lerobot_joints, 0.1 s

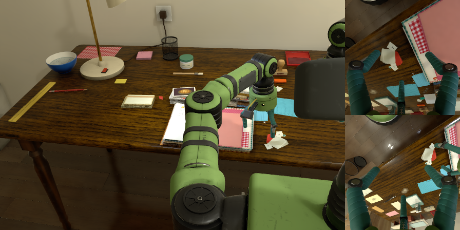R joints 103 16 -82 66 -83 105 -127, 545 -72 936, 0 0 -100, 0 100 0, 102. L joints 91 12 -90 49 95 -88 36, 613 88 804, 0 -9 -100, 0 100 -9, 102. Torso joints 560. Camera -276 153 1490, 78 21 -58, 21 -97 -7
{"right_j1.pos": 103.1, "right_j2.pos": 15.7, "right_j3.pos": -82.5, "right_j4.pos": 66.5, "right_j5.pos": -82.6, "right_j6.pos": 105.0, "right_j7.pos": -127.4, "right_grip.pos": 100, "left_j1.pos": 91.4, "left_j2.pos": 12.4, "left_j3.pos": -89.7, "left_j4.pos": 48.7, "left_j5.pos": 94.7, "left_j6.pos": -88.3, "left_j7.pos": 36.1, "left_grip.pos": 100, "t1.pos": 559.8}

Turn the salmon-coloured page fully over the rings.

{"right_j1.pos": 103.1, "right_j2.pos": 15.8, "right_j3.pos": -82.5, "right_j4.pos": 66.5, "right_j5.pos": -82.6, "right_j6.pos": 105.0, "right_j7.pos": -127.4, "right_grip.pos": 100, "left_j1.pos": 90.4, "left_j2.pos": 12.7, "left_j3.pos": -89.8, "left_j4.pos": 49.2, "left_j5.pos": 94.1, "left_j6.pos": -87.2, "left_j7.pos": 36.2, "left_grip.pos": 100, "t1.pos": 559.9}
